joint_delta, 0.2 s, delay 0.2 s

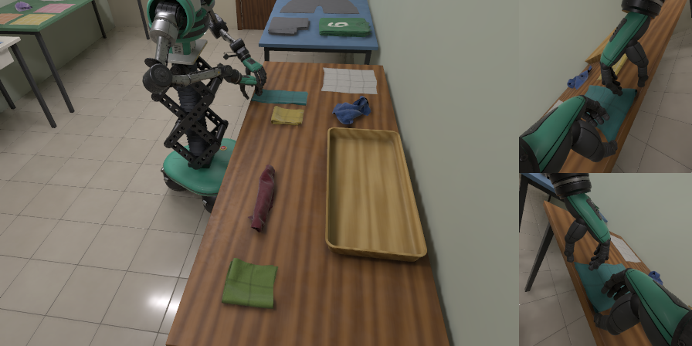R joints -5 60 -36 130 18 -35 26, 342 -122 816, 17 13 -98, 77 60 21, 38, tips 15 20 124, 21 73 125, 4 74 126, -13 74 122, -27 76 109. L joints 10 35 -54 124 2 -53 31, 344 -13 812, 16 -12 -98, -78 59 -20, 40, tips 15 -20 125, 21 -74 126, 4 -74 126, -12 -75 122, -28 -77 109. Torso joints 300. Base. Camera 627 -1676 1680, -13 74 -66, 99 14 -3

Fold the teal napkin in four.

R500478486476486512490501t500500500i500499500m500500500l500500500 L496506499490499525497501t500500500i500500500r500500500l500500500
